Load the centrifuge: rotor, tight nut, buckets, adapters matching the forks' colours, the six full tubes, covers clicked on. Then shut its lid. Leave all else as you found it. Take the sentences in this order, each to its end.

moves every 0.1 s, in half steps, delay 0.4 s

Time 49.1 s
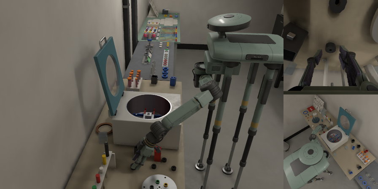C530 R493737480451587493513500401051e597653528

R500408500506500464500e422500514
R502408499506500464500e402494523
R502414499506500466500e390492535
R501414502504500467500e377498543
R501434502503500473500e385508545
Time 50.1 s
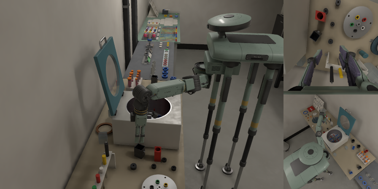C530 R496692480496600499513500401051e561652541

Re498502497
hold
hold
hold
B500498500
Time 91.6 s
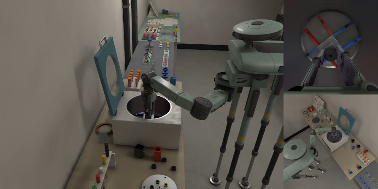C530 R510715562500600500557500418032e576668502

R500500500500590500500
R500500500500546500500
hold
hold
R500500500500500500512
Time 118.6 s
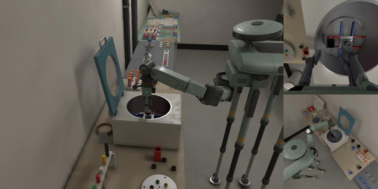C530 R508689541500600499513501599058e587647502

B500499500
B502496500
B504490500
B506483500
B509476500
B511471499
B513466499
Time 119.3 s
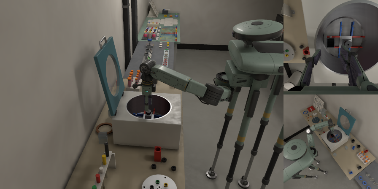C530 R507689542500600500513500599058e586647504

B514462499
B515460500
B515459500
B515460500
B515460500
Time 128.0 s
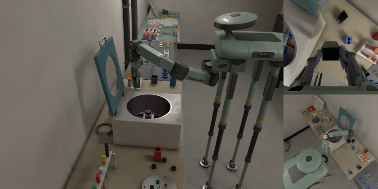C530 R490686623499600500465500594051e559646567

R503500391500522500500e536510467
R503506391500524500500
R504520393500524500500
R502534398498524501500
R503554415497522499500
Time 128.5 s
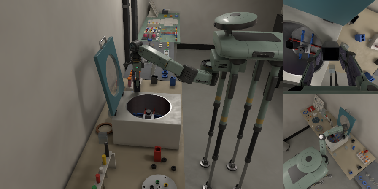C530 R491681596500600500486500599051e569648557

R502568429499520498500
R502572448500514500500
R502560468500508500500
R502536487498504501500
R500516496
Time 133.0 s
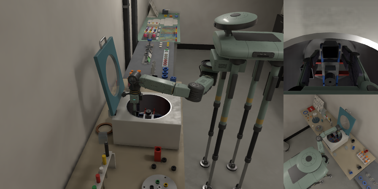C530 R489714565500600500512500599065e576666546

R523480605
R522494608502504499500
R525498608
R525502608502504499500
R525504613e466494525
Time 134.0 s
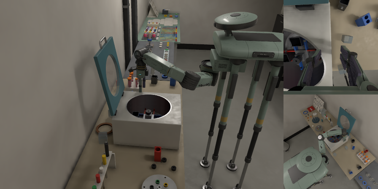C530 R500695611500600500517500599057e567654555

R523520610500504500500
R523522610
R525520608502504499500
R524520607
R524520607503502501500
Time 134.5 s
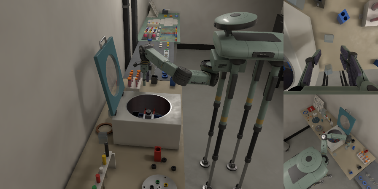C530 R507700640500600500520500598057e555652567

R524522607501504502500e453508574
R524520607e447532578
R523520610502504499500e449534586
R524522611e459520592
R525522608501504502500e470508595
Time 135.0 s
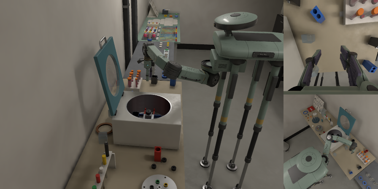C530 R514705668500600500522500597057e543651586

R525520608
R524520607501504502500
R523522610
R524524607502502499500
R523528605502504499500
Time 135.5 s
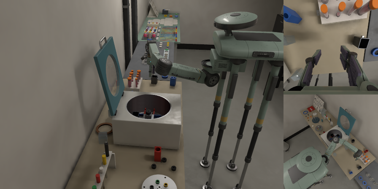C530 R520711697500600499526501597057e533656610

R519534582
R513538557
R505528527
R500516507
hold
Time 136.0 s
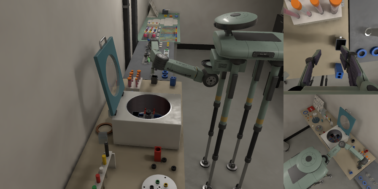C530 R527717724501600499528501596057e532659636

R500502500
hold
hold
hold
R500516500500502500500
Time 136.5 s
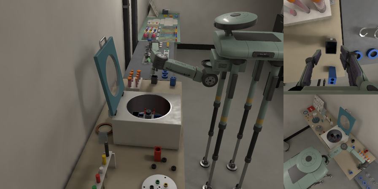C530 R528723729500600500528500596057e532662639

R501534502500504500500
R501548502
R501552502500502500500
R501546502
R500538500
R500524500
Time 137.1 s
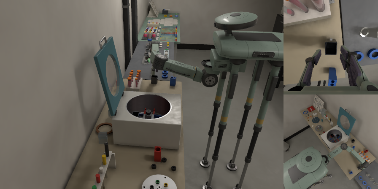C530 R528727730500600500530500595057e531664640

hold
R499500498
R499498498500500500473
hold
R500500500
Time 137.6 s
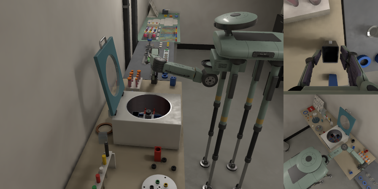C530 R528737730500600500531500595057e531668640

hold
hold
hold
hold
hold
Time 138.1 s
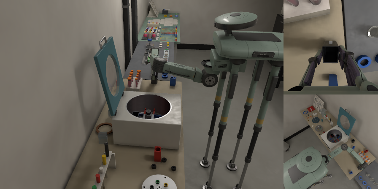C530 R528737730500600500531500595043e531668640

R500476496
R499452487
R496434463
R496432435500498500500
R493440414500496500500
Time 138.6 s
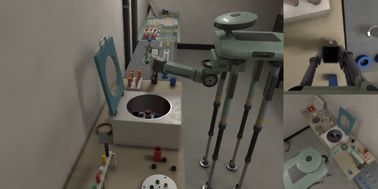C530 R528736730500600500531500595043e531667639

R493452402500496500500e506476404
R490460394499496498500e510482399
R491462391497496499500e517480399
R493460395497496499500e522482401
R493460395499496498500
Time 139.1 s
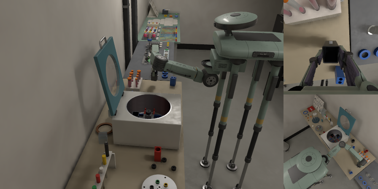C530 R527721715499600501529499596043e532659622

R490460394499496498500
R490462394500496500500
R492462393500496500500
R492460393497496499500
R492460396497496499500
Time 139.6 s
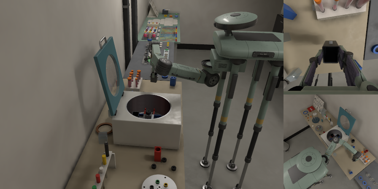C530 R524711687500600501526499597043e538655595

R490460394499496498500
R492462393499496498500
R490462394499496498500e555508432
R490460394498496501500e557508438
R490460394500496500500
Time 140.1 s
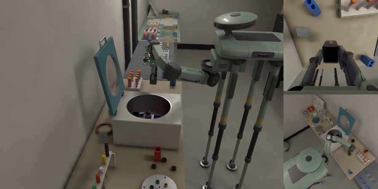C530 R522701660499600500522500597043e551653572

R492460396499496498500
R492462396499496498500e565488457
R492466396498496501500e573476462
R492468393498496501500e567482467
R491474391500496500500e556502469
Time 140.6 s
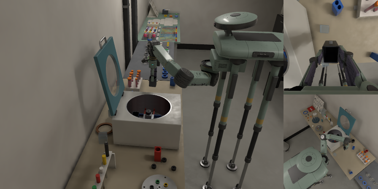C530 R520690632500600501519499598043e566654556

R491486391499496498500e556498473
R491500391497496499500e561490478
R492516393498494501500e554502477
R493550418
R494580443500498500500e531530477
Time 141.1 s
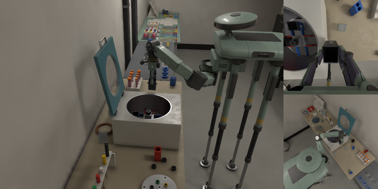C530 R517683605500600501515499599043e582652547

R496584474e525510487
R499568491e516506493
R502542499
R499518498
R500504500
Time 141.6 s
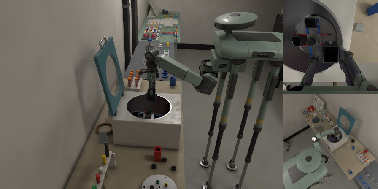C530 R515694583500600500512500599043e593656541

hold
hold
R500500500
hold
hold
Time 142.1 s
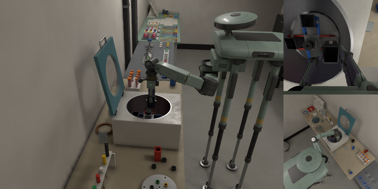C530 R515702582500600500512500599043e594657541

R492518502
R485536502499500498500
R487544501
R494536501
R498518501
R500504500
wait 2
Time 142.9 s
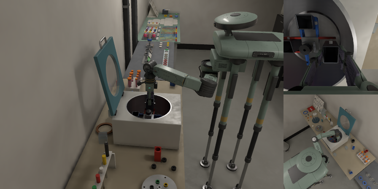C530 R513709583501600500512500599043e591660540

R500518500
R500536500
R500542500
R500536500
R500530500
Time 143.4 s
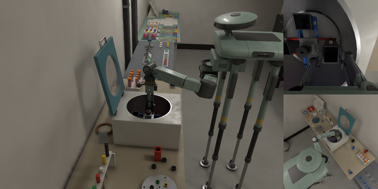C530 R513712583501600500512500599043e591661540

R500524500
R500512500
hold
hold
R500502500500500500515
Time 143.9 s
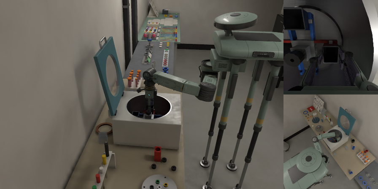C530 R513722583501600500512500599043e591666539

hold
hold
hold
hold
hold
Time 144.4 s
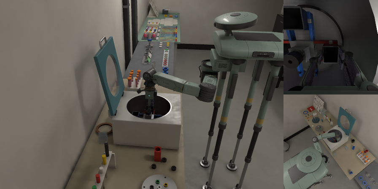C530 R513722583500600500512500599047e591666539

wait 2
R500478500
R500452500
R501422502
R499408505500498500500
R489404521500490500500
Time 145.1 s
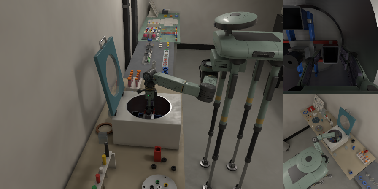C530 R513721583500600500512500599058e591665539

R480418540500482500500
R469444565497474499500
R460472585497466502508
R456494591497462502500
R457502588499462503500e433482547
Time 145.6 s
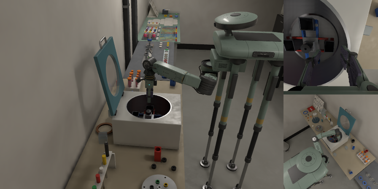C530 R511699587500600500506500600058e588654544

R455506589499464503500e423510543
R457510588499464503500e424514545
R457520588499462503500e431504553
R456526582498462504500e440496556
R447534567498462504500
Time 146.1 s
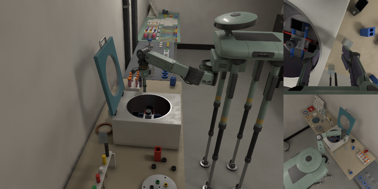C530 R500695610499600497474502596066e571648556

R435536548499464505500
R423540527499464505500
R415540513500464504500
R409540503500462504500
R406540498499462505500
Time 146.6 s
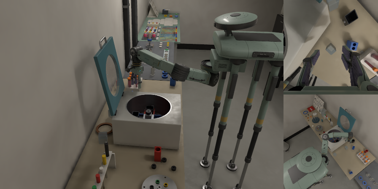C530 R487702629498600495443503582066e554649571

R403544497499464505500
R407548497499466505500
R428550496499472505500
R453546495499482505500
R476532495500492504500
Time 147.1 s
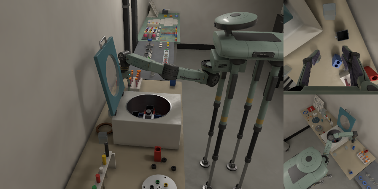C530 R464713631498600493419502558066e541656586

R491518496
hold
hold
hold
R499516498500498500500
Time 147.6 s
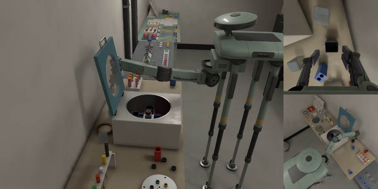C530 R452723631496600493411500546066e535663595

R496530498
R493544497500498500500
R493548497
R498546497
R499536498
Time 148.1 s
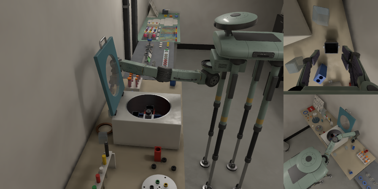C530 R452726631496600493411500545066e535665594

R499520498
hold
hold
R500500500500500500473
hold
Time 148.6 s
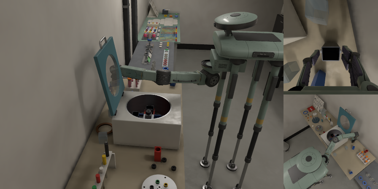C530 R451736630496600493410500544066e534669594

hold
hold
hold
hold
hold
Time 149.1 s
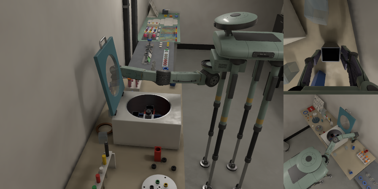C530 R451736630496600493410500544052e534669594

hold
hold
hold
R503478501
R509454504500502500500
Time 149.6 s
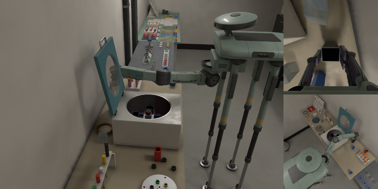C530 R451736630496600493410500544051e534669594

R528430509500508500500
R550422517500514500500
R567424523499520498500
R579432527501522497500
R583442530501524497500
R587442530501526497500e535466461
R588442522501526497500e530490457
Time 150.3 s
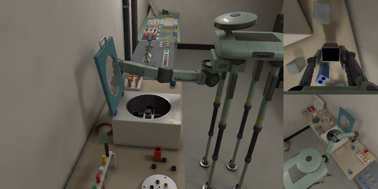C530 R458721633495600493414499551051e539659588

R586440512501526497500e531490458
R579436488501528497500e542480454
R570434465501528497500e549478450
R561436443501528497500e557482443
R552440427501526497500
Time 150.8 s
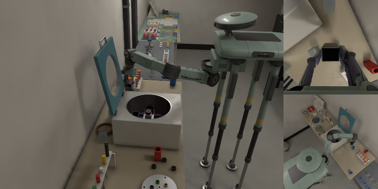C530 R481706639494600494427500569051e548651577

R545444420501526497500
R544450418501524497500
R547458414499526498500
R549468410500526500500
R551480407500526500500e580508448
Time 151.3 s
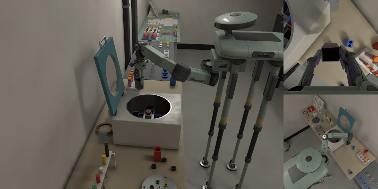C530 R497690626493600496446500584051e563647562

R551490407499526498500
R551500407499526498500
R553508408502526499500
R551516409500526500500e586528461
R549524410500526500500e599502474
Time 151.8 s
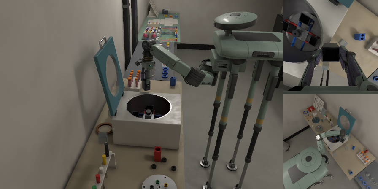C530 R510681603493600498467500595051e582649549

R549534410500526500500e599506478
R548540413500526500500e593510484
R546548417498526501500e584526485
R543548423498522501500e572534488
R534550443500516500500e560520495
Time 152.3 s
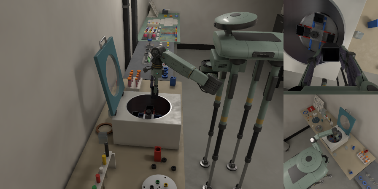C530 R523685579492600500491499600051e605654539

R523546461500512500500e545504501
R510530482
R503514493
R500504500
R500502500
